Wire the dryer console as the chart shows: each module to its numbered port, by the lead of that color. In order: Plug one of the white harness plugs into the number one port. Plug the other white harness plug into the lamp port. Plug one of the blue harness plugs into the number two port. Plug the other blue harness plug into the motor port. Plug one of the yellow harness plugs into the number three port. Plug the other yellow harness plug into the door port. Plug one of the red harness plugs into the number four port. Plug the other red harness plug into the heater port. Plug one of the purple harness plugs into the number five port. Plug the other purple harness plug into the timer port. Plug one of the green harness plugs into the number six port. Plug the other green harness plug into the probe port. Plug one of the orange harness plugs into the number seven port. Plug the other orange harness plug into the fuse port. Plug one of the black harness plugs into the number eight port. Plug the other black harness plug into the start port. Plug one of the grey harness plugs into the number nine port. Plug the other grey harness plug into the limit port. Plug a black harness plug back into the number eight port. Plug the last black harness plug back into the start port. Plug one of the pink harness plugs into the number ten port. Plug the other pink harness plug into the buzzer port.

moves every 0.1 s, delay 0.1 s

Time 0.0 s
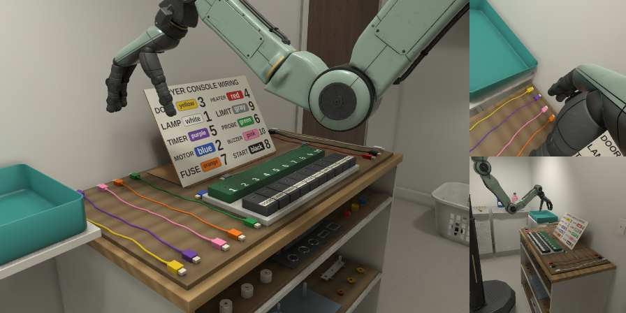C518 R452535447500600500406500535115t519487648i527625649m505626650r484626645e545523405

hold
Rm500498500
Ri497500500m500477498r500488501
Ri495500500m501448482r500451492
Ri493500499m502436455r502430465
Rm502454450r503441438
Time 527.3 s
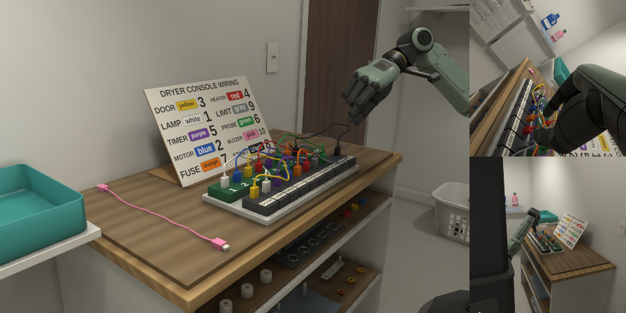C518 R575550489459591503437474427011t519535649i521577650m508553589r487548580e684555504

R470489480496496482500
R471489480496497481500
R474489482497498482500
R478491485498499484500
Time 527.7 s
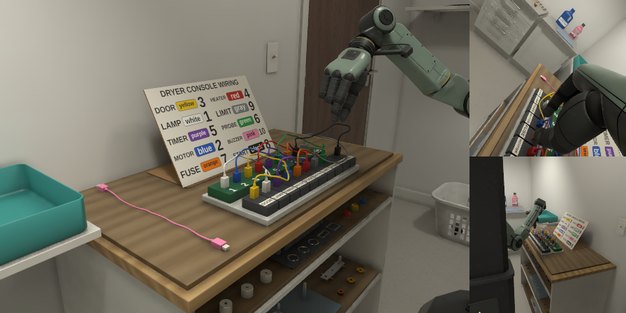C518 R563546480487599495435488425011t519535649i521577650m508553589r487548580e658540503

R484494489499500488500
R490496493499501493500
R495498496500501496500
hold
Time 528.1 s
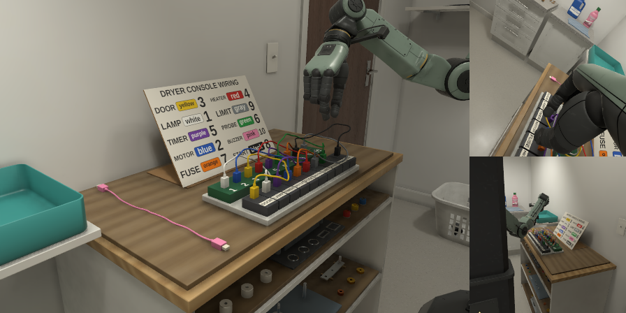C518 R556543474507600493434499424011t519535649i521577650m508553589r487548580e645527502

hold
hold
B502500500
B509500500
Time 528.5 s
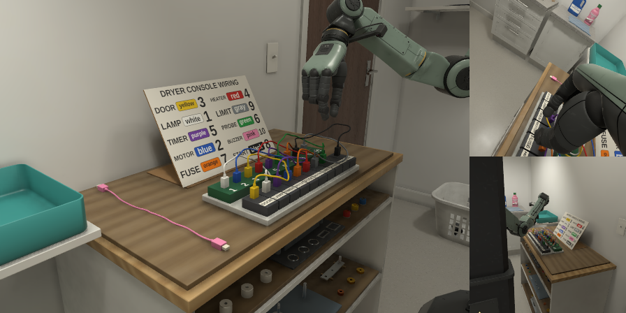C518 R556543474508599494434500425011t519535649i520577650m508553589r487548580e644526501

B518500501
B527500501
B535500501
B542500501
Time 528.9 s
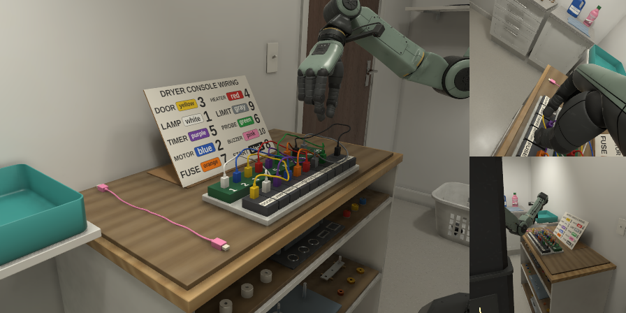C518 R552543469507599493434500425011t519535649i521577650m508553589r487548580e639527496

B548500502
B553500502
B557500502
B559500503
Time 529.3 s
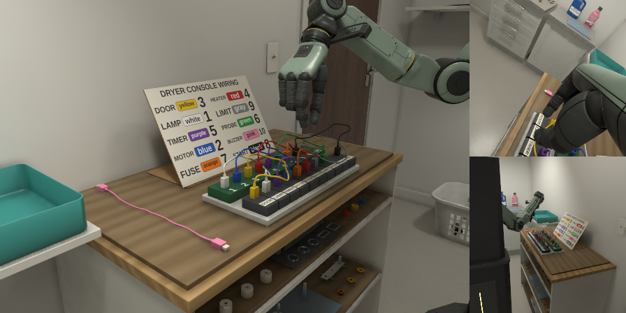C518 R538543452508600493435500424011t519535649i521577650m508553589r487548580e626526480

B561500503
B561500502
B559500502
B555500502
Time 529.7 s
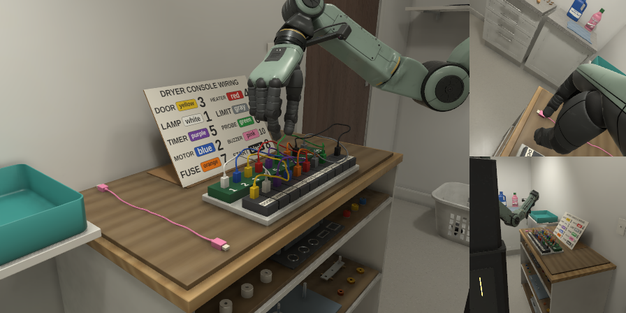C518 R521543430508600494435500424011t519535649i521577650m508553589r487548580e609526458

B551500502
B545500502
B539500502
B531500501
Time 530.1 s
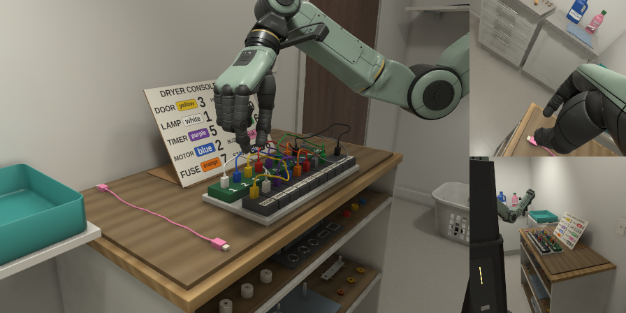C518 R507543411508600494436500424011t519535649i520577650m508553589r487548580e595526440

B523500501
B515500501
hold
hold
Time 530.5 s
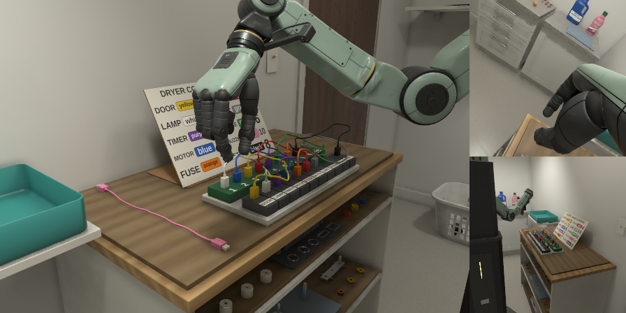C518 R500544402508599494436501423011t519535649i520577650m508553589r487548580e588526432

hold
hold
hold
hold
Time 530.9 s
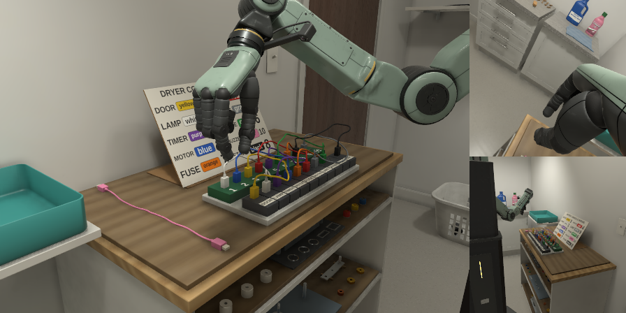C518 R501543402508600494436500423011t519535649i521577650m508553589r487548580e588526431

R496502505t500505500i500497500
R491504513500501501500t500506500i501495500
R483508521499501502500t500506500i501495500
R476515527499501503500t500506500i501495500
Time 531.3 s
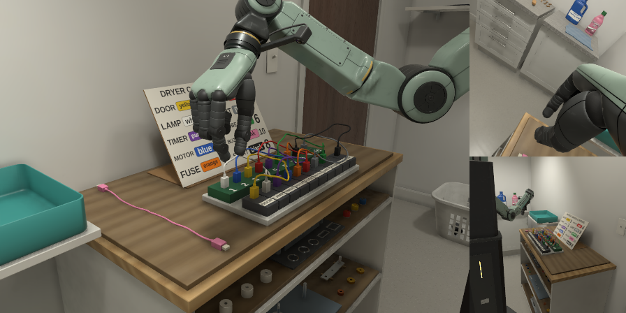C518 R498544405507600494435500424006t519539649i521575650m508553589r487548580e587526433

R475525529i500495500
R479534525499500502500t500502499i500499499
R486544517499499501500t501507498i501493498m500499499r500500499
R492550509500498499500t500501500i500499500m499500500r500500501
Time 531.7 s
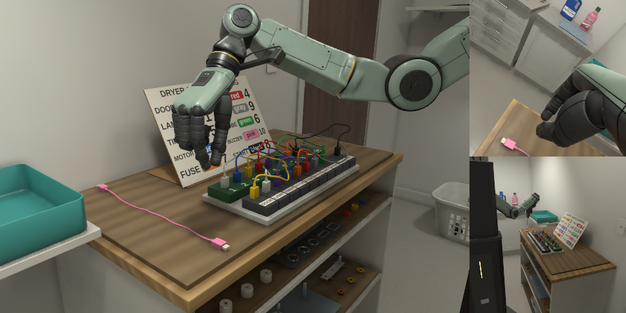C518 R488555416505600492435497424000t520544649i522569650m508553589r487548580e584521439

R496550503500499499500t500503499i500498500r499500500
R499547500501500499500t500509497i501492497m500500497r500500497
R501538499501502500500t502517494i503485494m500500496
R501528499501502501500t501512496i502488496r500500496
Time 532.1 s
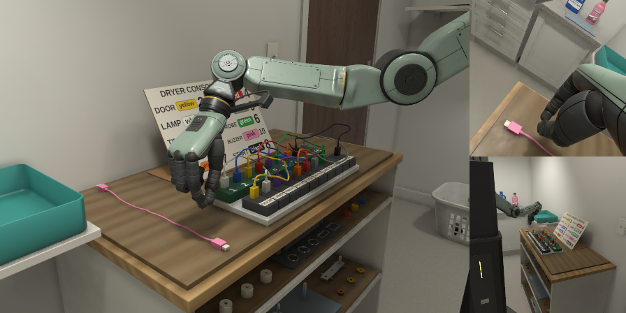C518 R486576419508599492436499423000t520549647i522565649m508553588r486548579e582519440

R501519499502502501500t500504499i500496499m500500496r500500497
R500511499t500497501i500502501m500500496r500500497
R500505499t500494501i500504501m500499504r500500505
Rm500500507
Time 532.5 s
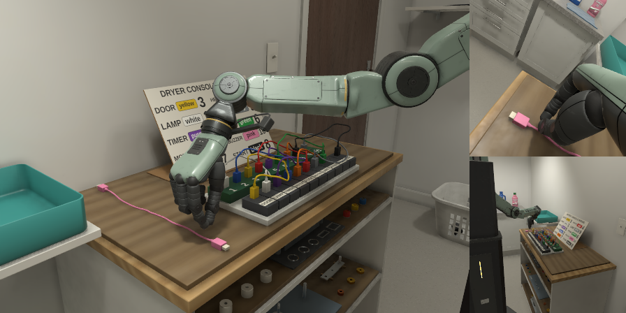C518 R486585419508599493434500425000t520549648i522565649m508553583r486549574e583520439

Ri499502501m500500506
hold
R500501500
R500505500
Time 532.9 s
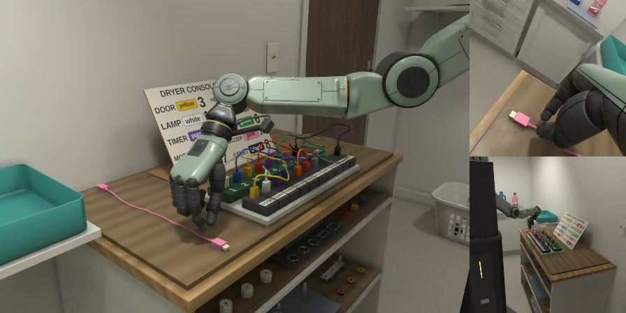C518 R486586419507600494434500425000t520545648i522569651m508552589r486548580e583520439

R500510500t500501501i500499500
R502514498
R504515496
R509510492
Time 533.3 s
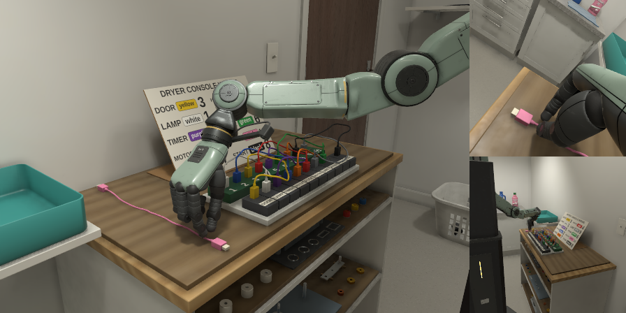C518 R486590418507600494434500425000t520545649i522568651m508552589r486549580e583520439

R514503488500499500500
R517500486
R518500484
R518500484
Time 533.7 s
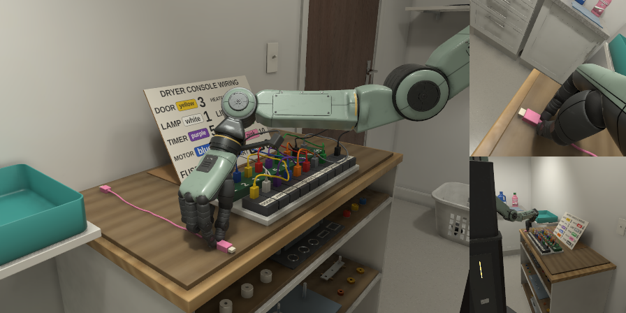C518 R492592414507600494435500424000t520545649i522568651m508552589r486549580e589527437

R517501485
R516502485
R516502486
R514503488500501500500
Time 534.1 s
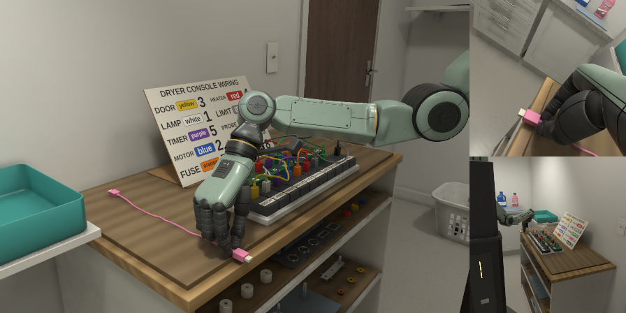C518 R499593407507600494435500424000t519545649i522568651m508552589r486549580e597536433

R511505490
R508505493
R505503496
hold
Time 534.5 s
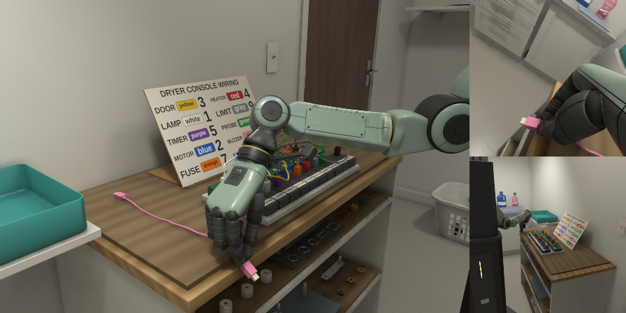C518 R504594403507600494434500425000t519546649i522568651m508552589r486549580e602540431

hold
hold
R500499500i500499500
R500498500t500497500i500503500
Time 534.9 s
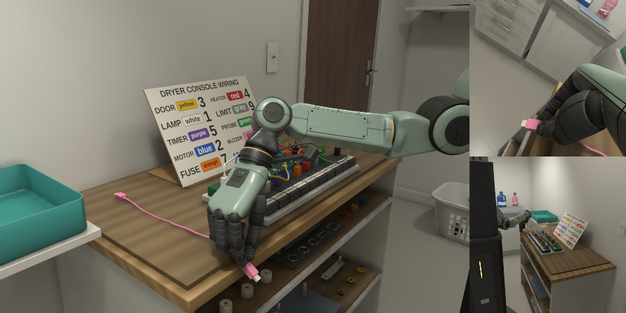C518 R505595402507600494434500425000t519546649i522568651m508552589r486549580e603541431

R500498500t500493500i499506500
R500498500t500490500i499510500
R500498500t500489500i499511500
R500499500499500499500
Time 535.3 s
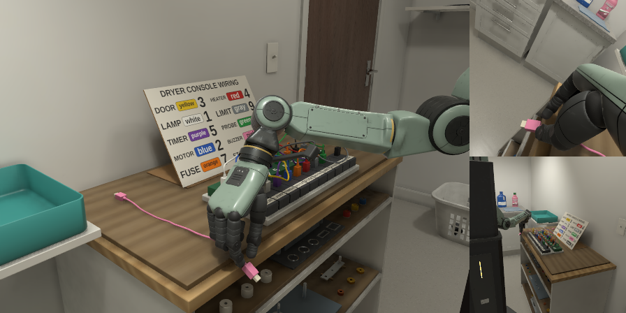C518 R505594402507600494434500425007t519538649i521575650m508552590r486549580e603541431

R502501500494499497500
R505503500489498495500
R505505500487498494500
R504506500487498495500
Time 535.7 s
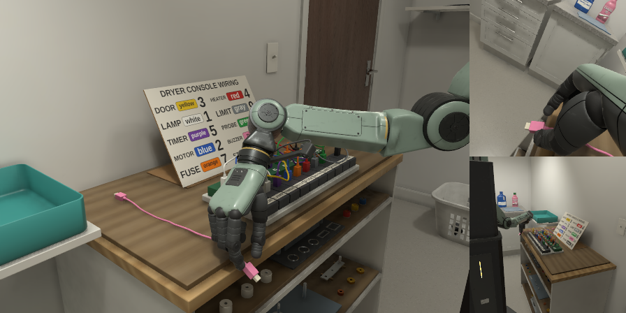C518 R507594402513598483435495424015t519532649i521581650m508552590r486549580e601540433

R501509501492499497500
R499511502
R497507502
R497504502500500500500
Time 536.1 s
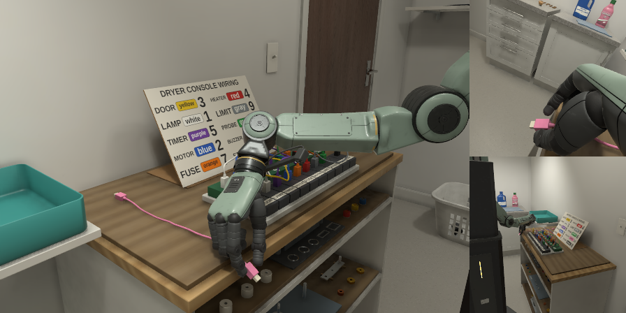C518 R507598402517595474436490424015t519532649i521581650m508552590r486549580e598536436

hold
hold
hold
Rt500504500i500497500
Rt499507500i500494500
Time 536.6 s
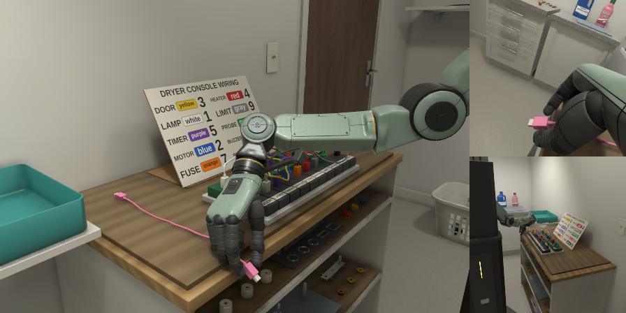C518 R506599402517595474436490424015t520532649i521581650m508552590r486549580e597535436

Rt499507500i500493500
Rt500507500i501493500
Rt500506500i501493500
Rt500502499i500497499
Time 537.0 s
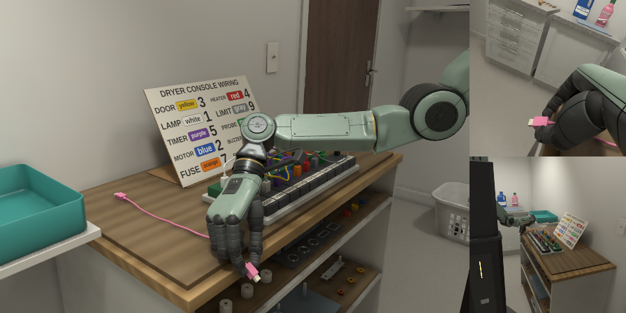C518 R506599402517595474436490424005t520539649i521574651m508552590r486549580e597535436

Rt501514495i502486495m500500498r500500498
Rt503526489i505474489m500500496r500500496
Rt504535485i507467485
Rt503527490i504473489m500500496r500500496
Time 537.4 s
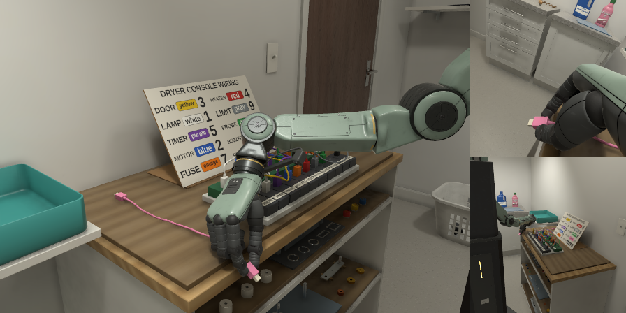C518 R506599402517595474436490424002t520541649i522572650m508553588r486549578e597535436

Rt502518494i501480493m500500496r500500497
Rt502514496i503485495m500500496r500500497
Rt502515495m500500496r500501497
Rm500500496r500501497
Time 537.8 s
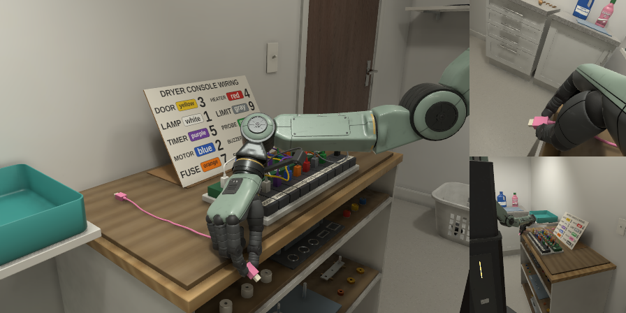C518 R506599402517595474436490424002t519541649i521572650m508553582r486549574e597535436

hold
R500498500m500500497r500501497
R500494500499499501500
R501488499499499503500m500501498r500501497
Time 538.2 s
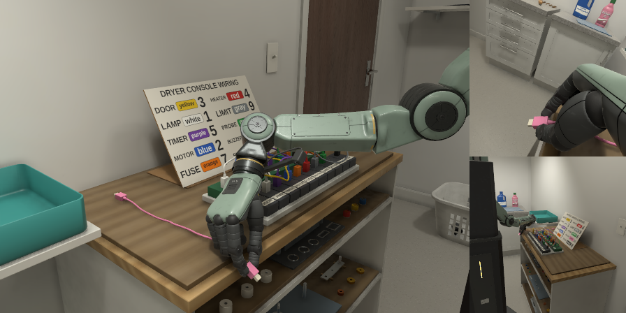C518 R506599402517595474436490424002t519541648i522572651m508553578r486550570e597535436

R504481498499498506500
R508475496498498508500
R510470494497499509500t503518494i502481493r500501500
R512467493496500510500t504522492i503478491m500500499
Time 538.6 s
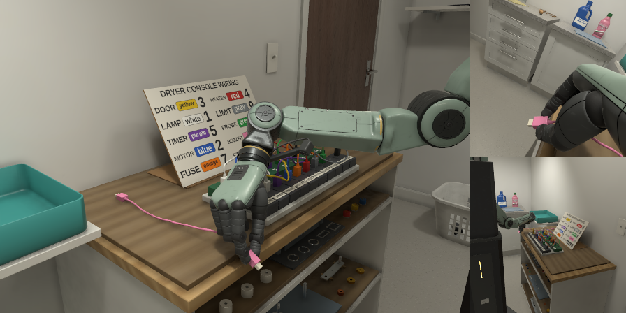C518 R507590401509596472439483423003t519541648i522572651m508554576r486551567e602540436

R512463494495503511500t504525491i504475490
R513461495494505512500t504530488i505471487
R514455494492507512500t505533486i504468485
R514449494490508512500
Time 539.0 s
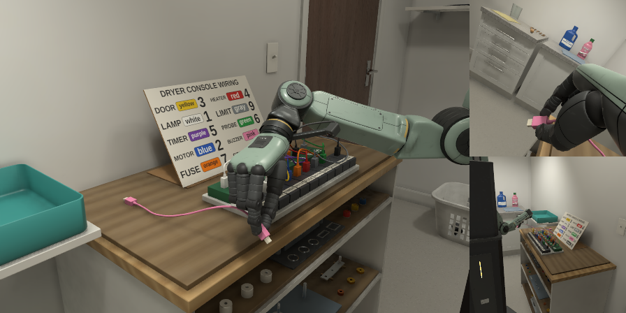C518 R512574398491594466440468427002t520541648i524571650m508554576r486552568e615548435

R514444494489508512500
R515440494488508511500
R516438494486507510500
R516438494485506510500
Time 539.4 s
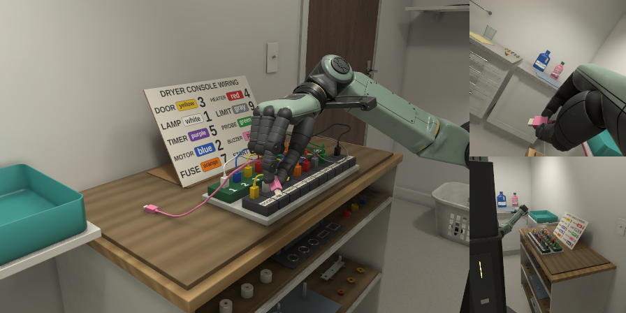C518 R517549395470584455440447441002t520541648i521571650m508554575r486552568e627554435

R515439494485505509500
R514438493485503509500
R514438493484502508500
R514438494484501508500
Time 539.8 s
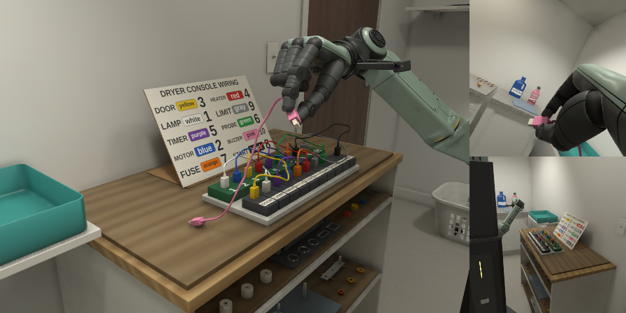C518 R523521392455567441445427459002t520541648i521571650m508554575r486552568e631556434

R514443496485500507500
R515451498486499506500
R517471503490500505500
R519495509495501504500
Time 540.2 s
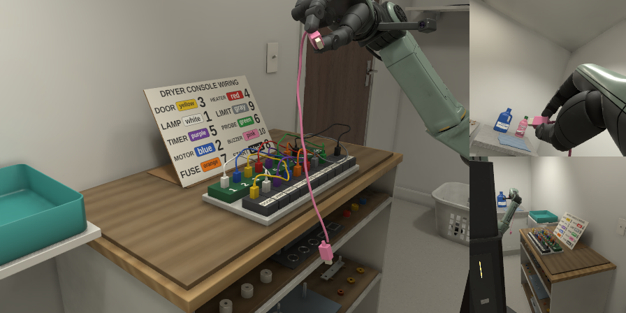C518 R530496390449548429452415477002t520541648i521571650m508554575r486552568e630556434

R522520516500502501500t504532487
R524539522504503499500t504530487i506470486
R523545522505504498500t504533486i506468485
R521543520504504497500
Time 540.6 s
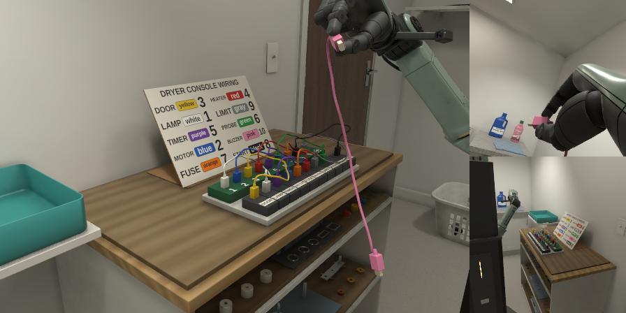C518 R539502396445546430454414479002t520541648i521571650m508554575r486552568e645560434

R515533515503503497500
R509523510503501497500
R504513505502500498500t504532487
Rt504529488i504472487
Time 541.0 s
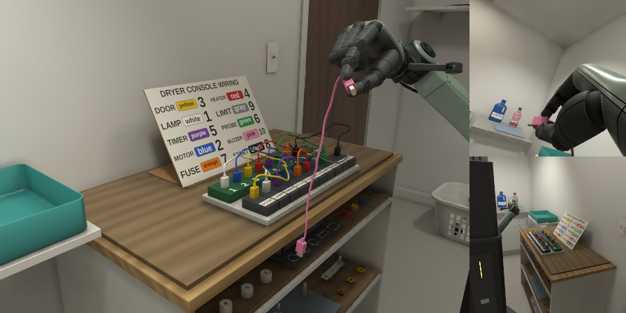C518 R546517403444551435450417477002t520541648i522571650m508554575r486552568e659562432

Rt503521492i503478491m500501499r500501499
R500500500t502515496i500485495
Rt503515496r500500499
Rt503516495
